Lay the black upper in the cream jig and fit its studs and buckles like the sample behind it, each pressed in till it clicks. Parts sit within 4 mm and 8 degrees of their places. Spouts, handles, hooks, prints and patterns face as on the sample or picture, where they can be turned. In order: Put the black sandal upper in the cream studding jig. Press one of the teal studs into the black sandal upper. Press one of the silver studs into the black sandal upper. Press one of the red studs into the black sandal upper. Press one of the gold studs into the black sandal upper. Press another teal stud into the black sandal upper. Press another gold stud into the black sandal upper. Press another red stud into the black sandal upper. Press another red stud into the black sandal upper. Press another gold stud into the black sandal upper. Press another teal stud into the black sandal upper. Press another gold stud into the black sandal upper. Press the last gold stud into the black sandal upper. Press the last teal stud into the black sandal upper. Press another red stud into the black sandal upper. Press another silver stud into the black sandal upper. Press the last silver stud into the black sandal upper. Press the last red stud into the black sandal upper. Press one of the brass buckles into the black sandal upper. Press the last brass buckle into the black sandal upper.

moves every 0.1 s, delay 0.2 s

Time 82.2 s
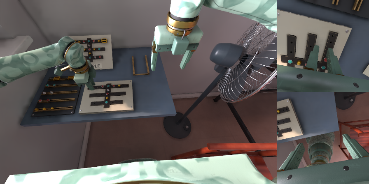C557 R525571319500600500600500508090e594529305 L434619329500600501492499600019e385554278

L456500474
L456500474
L456500473500500501500
L456500474
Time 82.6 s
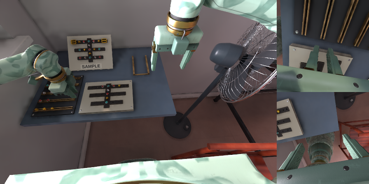C557 R525571319500600500600500508090e594529305 L415619317501600500492500600019e372551261

L459500476
L464502479
L477506486
L489508493
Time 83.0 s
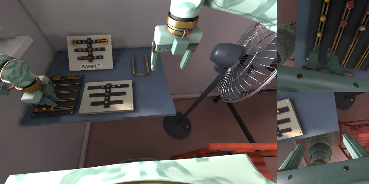C557 R525571319500600500600500508090e594529305 L399619308500600501492499600019e366548248

L496506498
hold
hold
hold
